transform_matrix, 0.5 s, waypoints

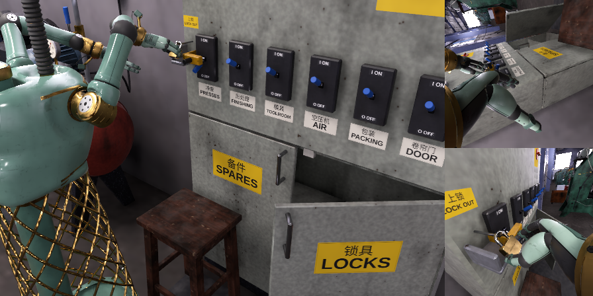R 488 -51 1129, 76 0 -65, 2 -100 3, 34, tips 13 15 105, 18 62 105, 4 62 105. L 454 166 1041, 82 0 -57, 0 100 0, 81, tips 13 10 103, 18 -89 104, 3 -90 105. Camera -468 -1043 1498, 68 55 -48, 63 -78 -1
right matrix: 0.647 0.019 0.762 0.488 0.035 -0.999 -0.005 -0.051 0.762 0.030 -0.647 1.129; gripper: 0.034; thumb: 0.013 0.015 0.105; index: 0.018 0.062 0.105; middle: 0.004 0.062 0.105
left matrix: -0.574 0.002 0.819 0.454 0.001 1.000 -0.002 0.166 -0.819 -0.001 -0.574 1.041; gripper: 0.081; thumb: 0.013 0.010 0.103; index: 0.018 -0.089 0.104; middle: 0.003 -0.090 0.105

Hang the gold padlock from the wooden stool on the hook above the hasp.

right matrix: 0.647 0.019 0.762 0.487 0.035 -0.999 -0.005 -0.050 0.762 0.030 -0.647 1.130; gripper: 0.021; thumb: 0.012 0.015 0.105; index: 0.018 0.061 0.105; middle: 0.004 0.061 0.105
left matrix: -0.574 0.002 0.819 0.454 0.001 1.000 -0.002 0.166 -0.819 0.000 -0.574 1.041; middle: 0.003 -0.089 0.105
